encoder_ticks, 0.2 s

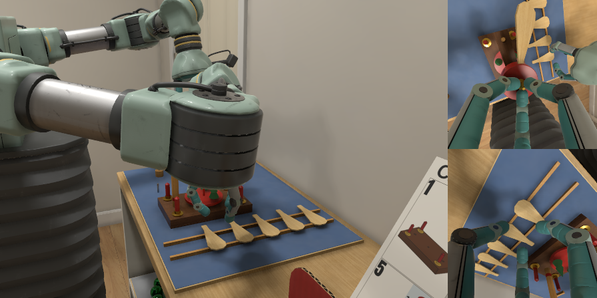R joints 81 46 -86 120 -133 107 123, 436 -194 92, 5 3 -100, -12 99 2, 44, tips 0 -30 147, 26 15 147, -26 15 147. L joints 96 19 -80 106 -116 100 -17, 457 -33 235, 8 -28 -96, 25 -92 29, 8, tips 0 11 146, 10 -6 146, -11 -6 146. Torso joints 367. Base. Camera 179 -814 447, 37 87 -32, 92 -39 0
2973,2572,1064,3415,530,3266,3445,44,0,-30,147,26,15,147,-26,15,147,3140,2263,1133,3250,726,3180,1850,8,0,11,146,10,-6,146,-11,-6,146,367,0,0,2048

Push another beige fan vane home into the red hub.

2921,2574,1056,3407,507,3263,3513,44,0,-30,147,26,15,147,-26,15,147,3140,2263,1132,3250,725,3180,1850,0,0,8,145,7,-4,144,-6,-3,143,367,0,0,2048
